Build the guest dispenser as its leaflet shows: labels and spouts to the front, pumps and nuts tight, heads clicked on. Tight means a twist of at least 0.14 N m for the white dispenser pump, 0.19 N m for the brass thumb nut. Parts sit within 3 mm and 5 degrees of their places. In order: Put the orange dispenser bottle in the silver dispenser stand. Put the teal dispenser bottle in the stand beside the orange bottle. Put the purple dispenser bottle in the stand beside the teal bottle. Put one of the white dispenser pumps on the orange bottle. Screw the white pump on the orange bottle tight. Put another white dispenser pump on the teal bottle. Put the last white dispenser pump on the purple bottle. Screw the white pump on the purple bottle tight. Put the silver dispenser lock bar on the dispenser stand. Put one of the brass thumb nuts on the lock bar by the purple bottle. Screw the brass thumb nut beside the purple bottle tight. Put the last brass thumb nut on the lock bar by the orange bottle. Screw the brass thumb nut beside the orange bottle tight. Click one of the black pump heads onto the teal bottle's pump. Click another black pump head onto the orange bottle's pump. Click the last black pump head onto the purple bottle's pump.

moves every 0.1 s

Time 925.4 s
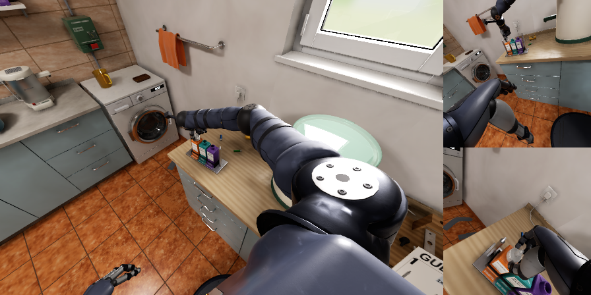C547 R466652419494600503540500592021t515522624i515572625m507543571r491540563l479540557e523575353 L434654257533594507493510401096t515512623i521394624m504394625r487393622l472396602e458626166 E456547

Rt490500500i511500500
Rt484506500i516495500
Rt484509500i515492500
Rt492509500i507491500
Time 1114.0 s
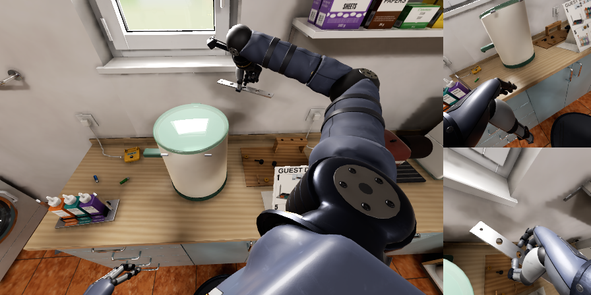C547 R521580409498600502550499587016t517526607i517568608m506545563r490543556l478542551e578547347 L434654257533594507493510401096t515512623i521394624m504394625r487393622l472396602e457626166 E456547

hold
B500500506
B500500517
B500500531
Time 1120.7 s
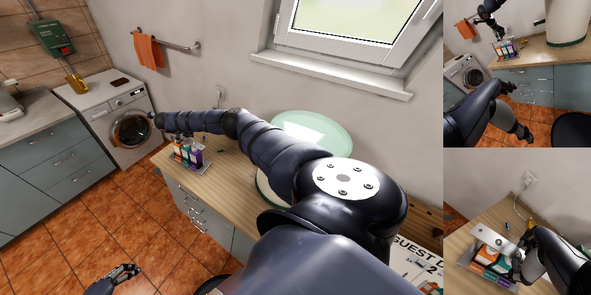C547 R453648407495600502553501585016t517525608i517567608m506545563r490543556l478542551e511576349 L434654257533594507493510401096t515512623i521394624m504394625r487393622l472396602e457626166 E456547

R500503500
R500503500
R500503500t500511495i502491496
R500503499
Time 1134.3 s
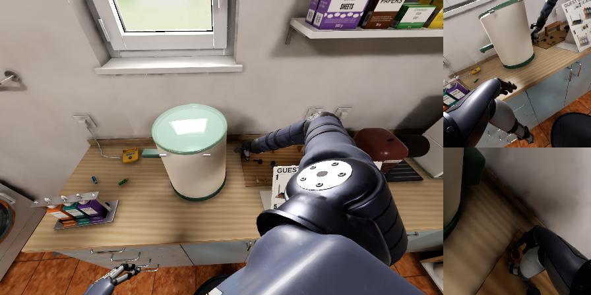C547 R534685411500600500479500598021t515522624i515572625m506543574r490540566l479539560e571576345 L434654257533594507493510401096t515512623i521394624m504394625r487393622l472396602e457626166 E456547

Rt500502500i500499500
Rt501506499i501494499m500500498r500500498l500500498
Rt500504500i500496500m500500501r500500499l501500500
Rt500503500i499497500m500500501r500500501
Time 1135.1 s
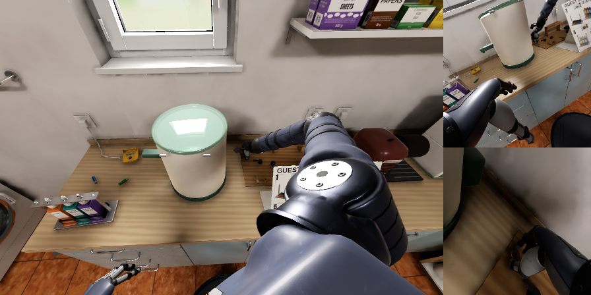C547 R534685411500600500479500598010t515529624i515565625m506543573r490540565l479539559e571576345 L434654257533594507493510401096t515512623i521394624m504394625r487393622l472396602e457626166 E456547

Ri501493498m500500497r500500497l501500497
Rt501508498m500500497r500500497l501501497
Rt501509498i501493498m500500497r500500497
Rm500500497r500500497l500500498
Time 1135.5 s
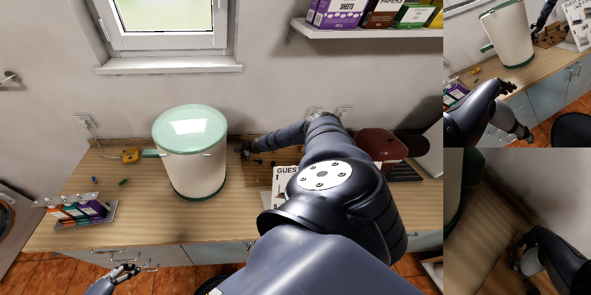C547 R534685411500600500479500598009t515530624i516565625m506543569r490540561l479540555e571576345 L434654257533594507493510401096t515512623i521394624m504394625r487393622l472396602e457626166 E456547

Rm500500497r500500497l500500498
hold
R500493500t501508498m500500497r500501497l500501498
R501482500
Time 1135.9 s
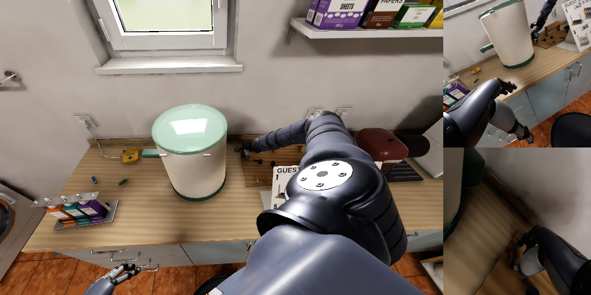C547 R534683411500600500479500598009t515530624i516565625m507543566r490541558l478541553e572575345 L434654257533594507493510401096t515512623i521394624m504394625r487393622l472396602e457626166 E456547

R504469499m500500497l500501498
R509458498500500501500
R511448498500501501500i500492498m500501498r500501499l500501499
R511440497500501501500
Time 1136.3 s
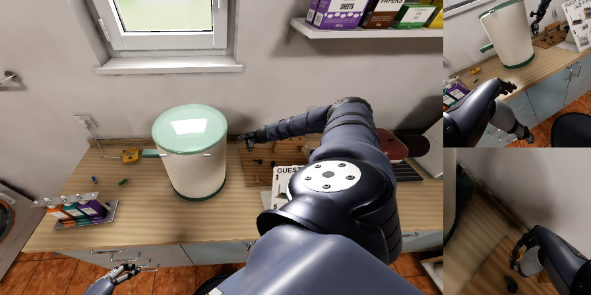C547 R537663410500600501480499598010t515530624i515565625m507544563r490542557l478542551e582563343 L434654257533594507493510401096t515512623i521394624m504394625r487393622l472396602e457626166 E456547

R506436496500501502500
R499434496m500501500r499502499
R490435496499501501500
R482437495499501501500
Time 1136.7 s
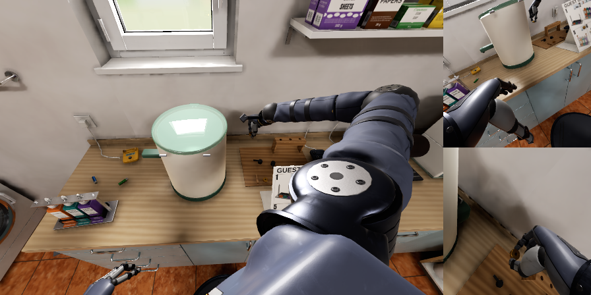C547 R535634408497600501481499598010t515530624i515565625m507545563r490543556l478542551e594551335 L434654257533594507493510401096t515512623i521394624m504394625r487393622l472396602e457626167 E456547

R475439495500501501500
R469441496
R465444497499501500500
R461446496499502500500
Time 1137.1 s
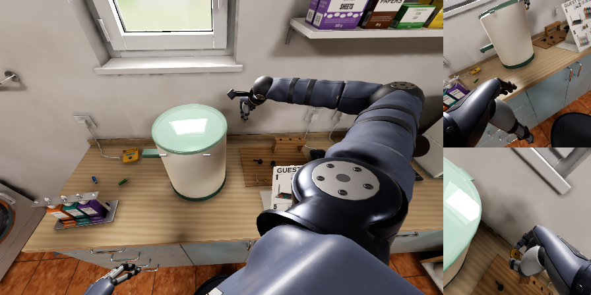C547 R524612406497600501483499598010t515530624i515565625m507545563r489543556l478542551e594549335 L434654257533594507493510401096t515512623i521394624m504394625r487393622l472396602e457626167 E456547

R459447496
R457449496500501499500e473500522 Le500500499
R458452496500501498500
R460454496500501498500
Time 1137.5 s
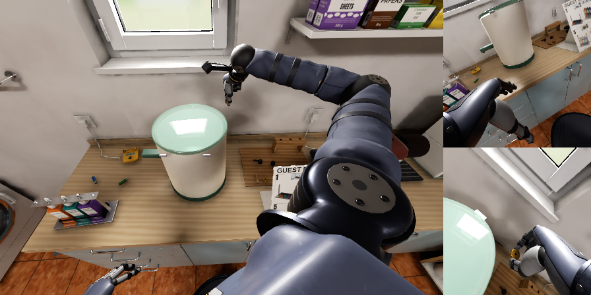C547 R504587404498600501485499599010t515530624i515565625m507545563r489543556l478542551e583550343 L434654257533594507493510401096t515512623i521394624m504394625r487393622l472396602e457626166 E456547

R465464495
R472472496500501499500
R480486497500501499500
R488501499
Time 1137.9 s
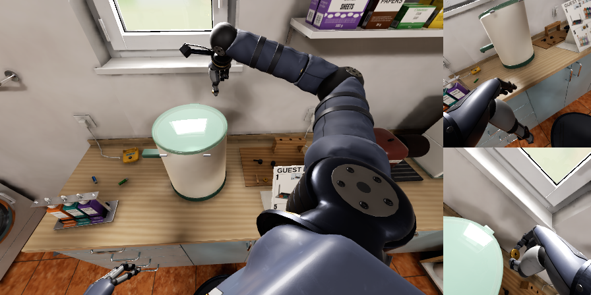C547 R494578403500600500486500599010t515530624i515565625m507545563r489543556l478542551e572548350 L434654257533594507493510401096t515512623i521394624m504394625r487393622l472396602e458626166 E456547

R495508499
R498505499500500500500
R500501500
R500500500
hold
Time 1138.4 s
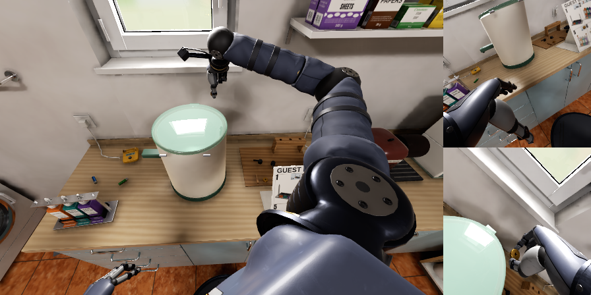C547 R492580403500600500486500599010t515530624i515565625m507545563r489543556l478542551e570548351 L434654257533594507493510401096t515512623i521394624m504394625r487393622l472396602e457626166 E456547

B500500502
B500500510
B500500522
B500500534
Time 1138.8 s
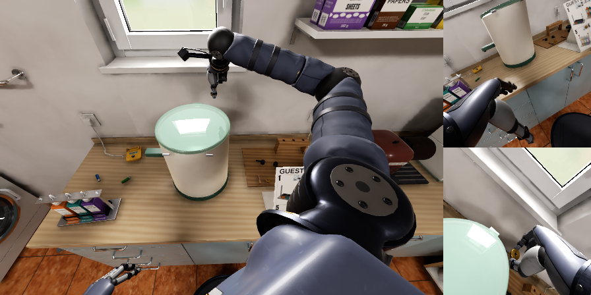C547 R492580403500600500486500599010t515530624i515565625m507545563r489543556l478542551e570548351 L434654257533594507493510401096t515512623i521394624m504394625r487393622l472396602e457626166 E456547

R497499499 B500500544
L498500499 B500500553
R498499499 B500500561
L500500499 B500500568
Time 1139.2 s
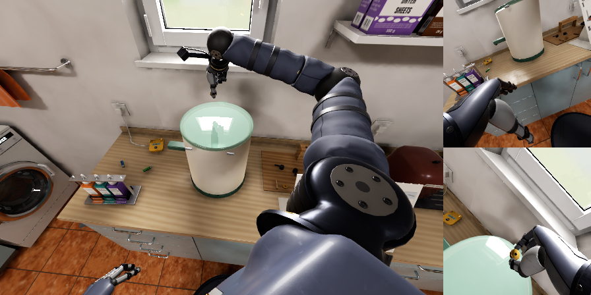C547 R492580402500600500486500599010t515530624i515565625m507545563r489543556l478542551e570548351 L434654257533594507493510401096t515512623i521394624m504394625r487393622l472396602e457626166 E456547

R499500499 B500500573
L500500499 B500500576
B500500577
B500500578
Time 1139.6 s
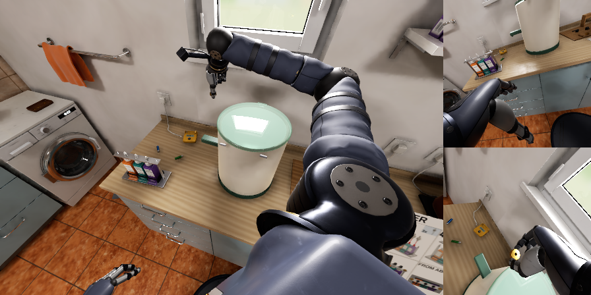C547 R491580402500600500486500599010t515530624i515565625m507545563r489543556l478542551e566548353 L434654257533594507493510401096t515512623i521394624m504394625r487393622l472396602e459626164 E456547

R500499500 B500500576
B500500573
B500500567
B500500561
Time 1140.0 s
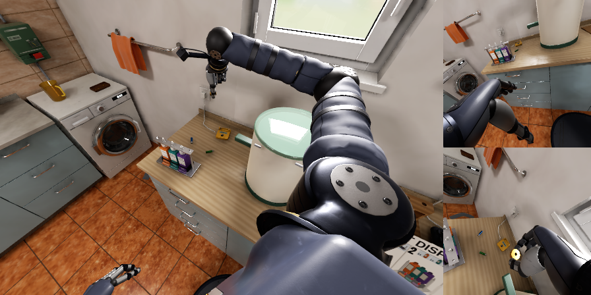C547 R491580402500600500486500599010t515530624i515565625m507545563r489543556l478542551e570548351 L434654257533594507493510401096t515512623i521394624m504394625r487393622l472396602e457626166 E456547

B500500552
R502500500 B500500543
B500500533
B500500522
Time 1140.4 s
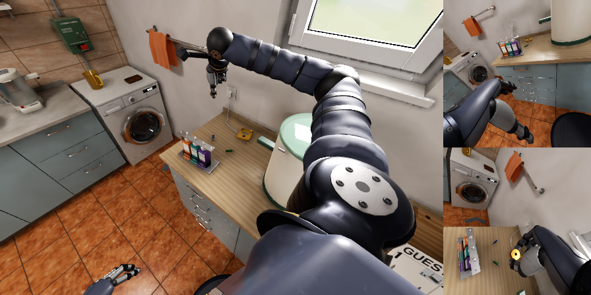C547 R492580403500600500486500599010t515530624i515565625m507545563r489543556l478542551e569548352 L434654257533594507493510401096t515512623i521394624m504394625r487393622l472396602e458626166 E456547

R502500500 B500500510
R503500500 L501500501
hold
hold
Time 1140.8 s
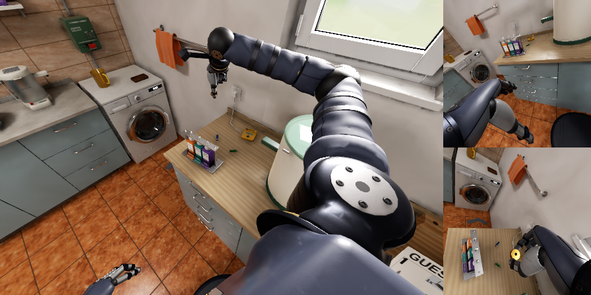C547 R492580403500600500486500599010t515530624i515565625m507545563r489543556l478542551e570548351 L434654257533594507493510401096t515512623i521394624m504394625r487393622l472396602e457626166 E456547

hold
hold
R499509498500503500500
R500521497500506500500
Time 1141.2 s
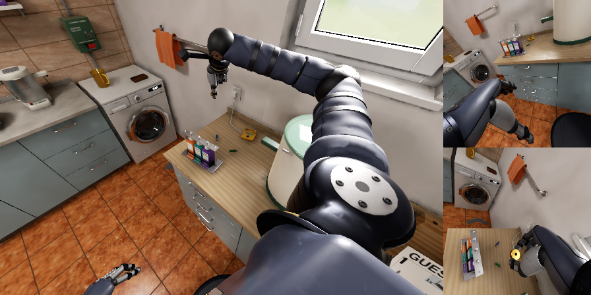C547 R492581402500600500488500599010t515530624i515565625m507545563r489543556l478542551e571549351 L434654257533594507493510401096t515512623i521394624m504394625r487393622l472396602e457626166 E456547

R500535497500509500500
R499546496500513500500
R498557494500516500500
R498565492500518500500
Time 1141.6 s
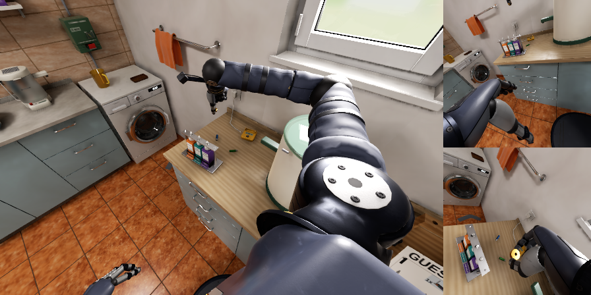C547 R492597401500600500503500600010t515530624i515565625m507545563r489543556l478542551e568554352 L434654257533594507493510401096t515512623i521394624m504394625r487393622l472396602e457626166 E456547

R498569491500519500500e482520505
R499567491500519500500e478520505
R499559492500516500500e478520504
R499551493500512500500
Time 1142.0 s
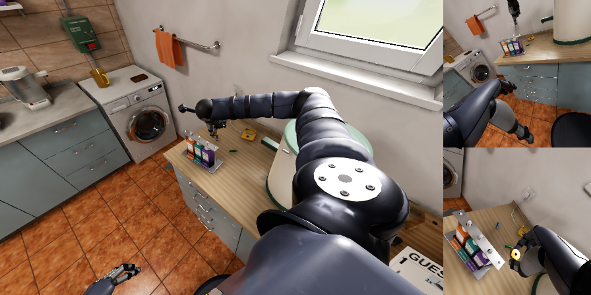C547 R491630397500600500533500594010t515530624i515565625m507545563r489543556l478542551e560563354 L434655257533594507493510401096t515512623i521394624m504394625r487393622l472396602e457626166 E456547

R499537495500507500500
R500525496500503500500
R500512498
hold
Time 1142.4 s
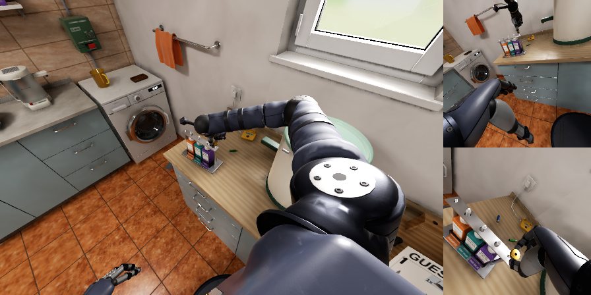C547 R491642395500600500539500592010t515530624i515565625m507545563r489543556l478542551e556568353 L434654257533594507493510401096t515512623i521394624m504394625r487393622l472396602e457626166 E456547

hold
hold
R500500500
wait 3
R500500500
R500502500500501500500
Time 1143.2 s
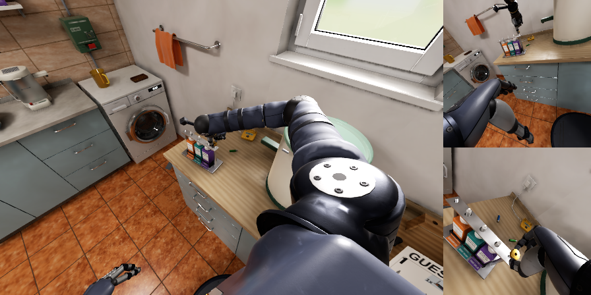C547 R491642395500600500539500592010t515530624i515565625m507545563r489543556l478542551e556568353 L434654257533594507493510401096t515512623i521394624m504394625r487393622l472396602e457626166 E456547

R500504500
R501505500
R501505500
R501505500
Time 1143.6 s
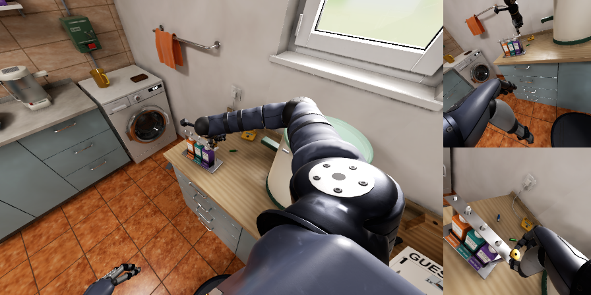C547 R491644395500600500540500592010t515530624i515565625m507545563r489543556l478542551e555569353 L434654257533594507493510401096t515512623i521394624m504394625r487393622l472396602e457626166 E456547

R500505500
R500505500
R500505501
R500504501
